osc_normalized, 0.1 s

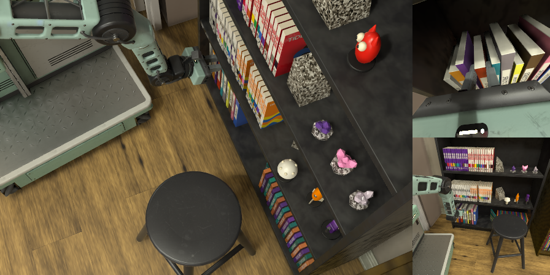R 347 528 241, 15 92 -36, 99 -16 0, 21. Camera 1037 38 1610, -33 21 -92, 52 85 0

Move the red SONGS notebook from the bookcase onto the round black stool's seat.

[0.001, -0.019, -0.001, 0.000, 0.000, 0.000, 1.00]
